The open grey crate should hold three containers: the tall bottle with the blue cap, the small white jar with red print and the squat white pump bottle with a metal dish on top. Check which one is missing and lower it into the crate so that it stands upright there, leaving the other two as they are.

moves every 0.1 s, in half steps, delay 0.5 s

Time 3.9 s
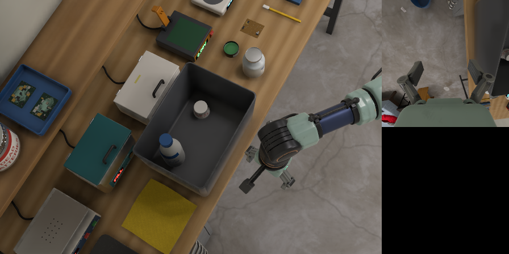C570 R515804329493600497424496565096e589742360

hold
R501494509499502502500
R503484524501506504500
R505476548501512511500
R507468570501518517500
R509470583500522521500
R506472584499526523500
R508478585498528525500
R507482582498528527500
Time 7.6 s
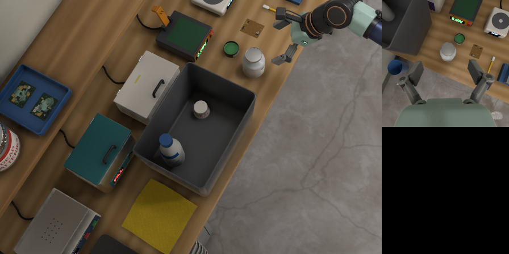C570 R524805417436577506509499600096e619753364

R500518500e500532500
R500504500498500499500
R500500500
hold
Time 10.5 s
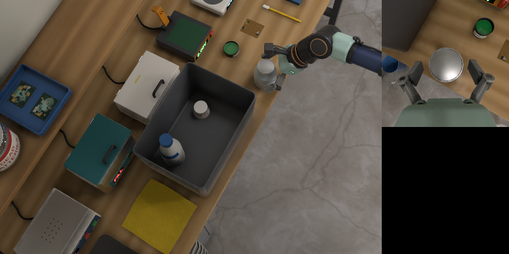C570 R517835410436577500500500600096e614766369

R500500500500500500460
R500500500500500500460
R500500500500500500460
R500498500500500500490
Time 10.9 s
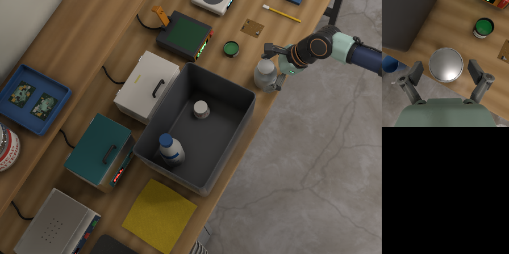C570 R518835410436577500500500600091e615766369

R500488500500500500490
R498472499500500500490
R498452499
R496432499
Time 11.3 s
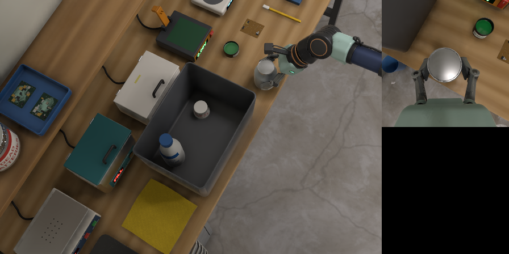C570 R518835410436577500501500600065e615766369

R493416496
R488400492500498500500
R481394487500494500500
R474394483499490502500
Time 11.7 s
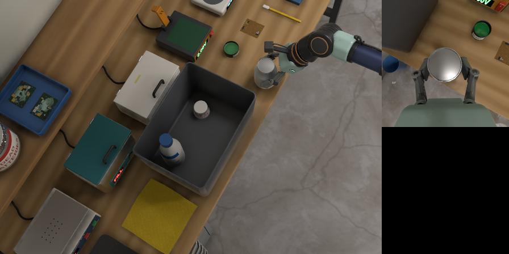C570 R517829410436577501501500600065e616766368

R462400473499488502500
R450408461500486500500
R434424451500484500500
R424440444497482501500
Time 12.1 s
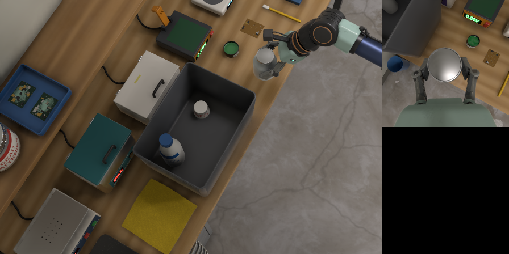C570 R516809408436577500499499600065e617766367

R418460435497482501500
R413472432499482502500
R410484429499482502500
R409492430499484502500
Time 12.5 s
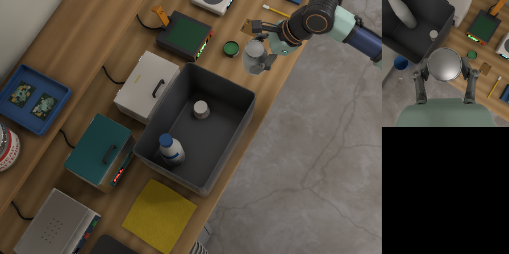C570 R505789401437577494490499599065e608766372

R409498430499486502500
R413500432500486500500
R423504439500488500500
R435506449499492502500
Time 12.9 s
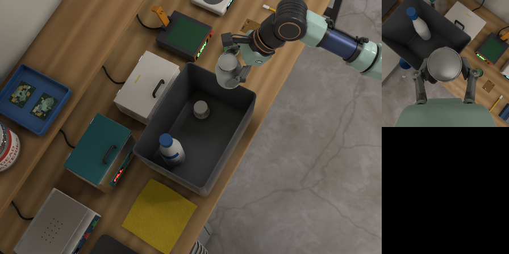C570 R487783387438577486477500597065e593764376

R455510464
R470510476
R485508487
hold
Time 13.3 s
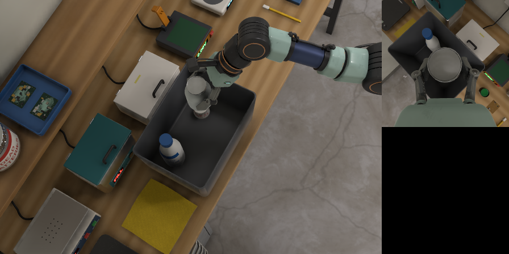C570 R469784372440577480467500595065e577759375

hold
hold
R499516502
R501536503
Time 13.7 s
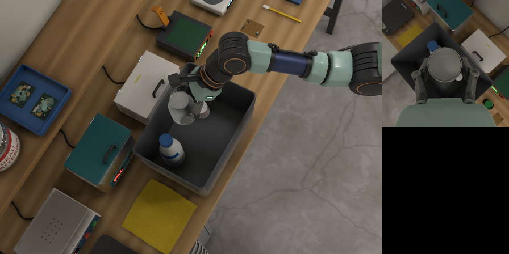C570 R462786367439577479466500594065e572756373

R501560503
R499574502
R499584502
R502586501500500500500
R502584501
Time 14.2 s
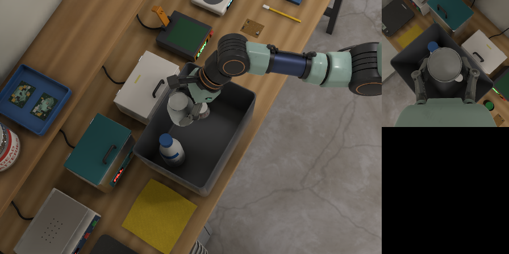C570 R462789367440577478466500594065e572757373

R502576501
R500566500
R502562501
R500552500
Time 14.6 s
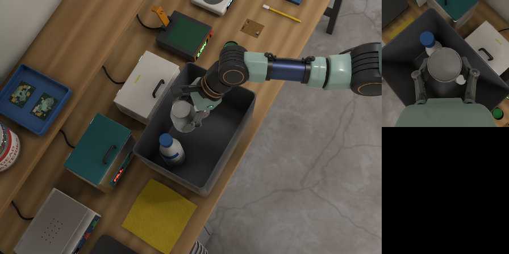C570 R462806367440577478466500594065e573757373

R500546500
R500538500
R500528500
R500520500
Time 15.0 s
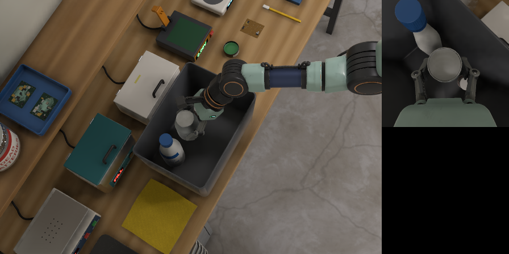C570 R462822367440577478466500594065e569755374

R500512500
hold
hold
R500504500500500500514
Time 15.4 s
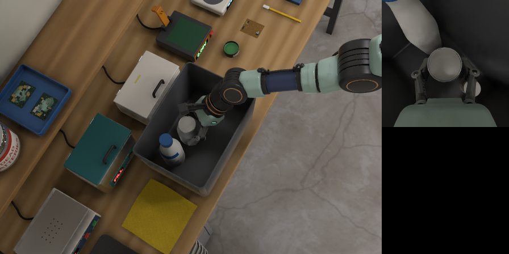C570 R462832367440577478466500594065e564752374

hold
hold
R500498500
R502496501
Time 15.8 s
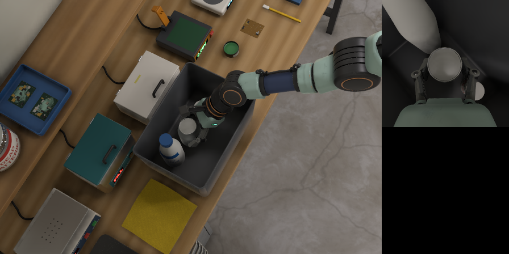C570 R462834367439577478466500594065e563751374

R504488501
R504476501
R508458502
R511438504
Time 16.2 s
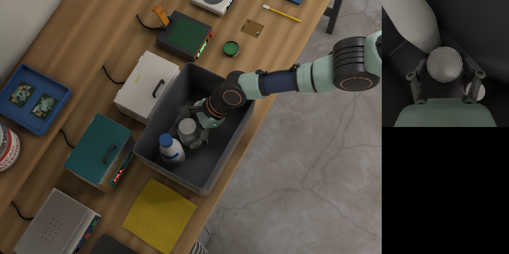C570 R462834367439577478466500594079e563751374

R519422506
R524410510
R532402512
R537400514499500502500
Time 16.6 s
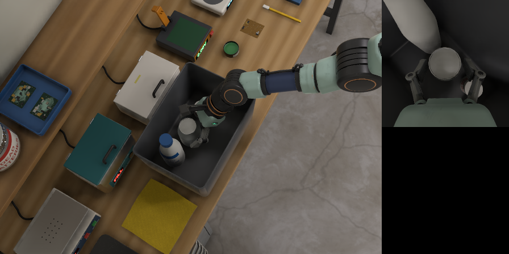C570 R462830367439577478466500594079e568754374

R545404517496500505500
R551410519495500509500
R551426517497498510500
R549442516498498508500
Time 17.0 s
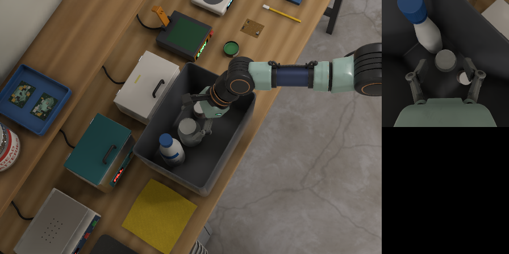C570 R467812369439577479466500594079e579760374

R537462514
R526478511497500501500
R513490504
hold
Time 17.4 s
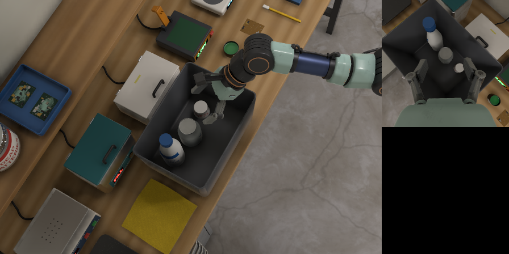C570 R477792373436573477466500594079e590763374

R498500499
hold
hold
hold
